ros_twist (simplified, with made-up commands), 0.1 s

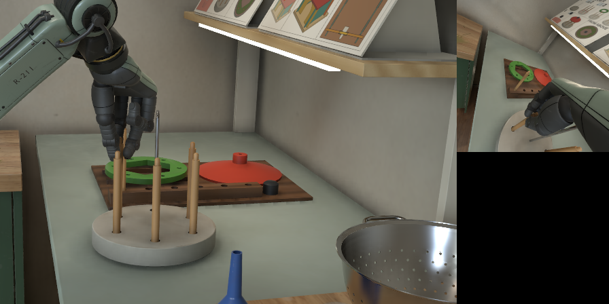R 602 57 151, 0 0 -100, 67 75 0, 0, tips 20 47 149, 31 64 150, 8 68 150, -13 50 69. Base. Camera 396 -1017 436, 33 91 -25, 94 -33 5

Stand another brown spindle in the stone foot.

twist: {linear: {x: -0.009, y: 0.000, z: -0.015}, angular: {x: 0.00, y: 0.00, z: 0.00}}
gripper: {position: 0.000}
thumb: {thumb_x: 0.000, thumb_y: 0.000, thumb_z: 0.000}
index: {index_x: 0.000, index_y: 0.000, index_z: 0.000}
middle: {middle_x: 0.000, middle_y: 0.000, middle_z: 0.000}
ring: {ring_x: 0.000, ring_y: 0.000, ring_z: 0.000}
cmd_vel: {linear: {x: 0.000, y: 0.000}, angular: {z: 0.00}}
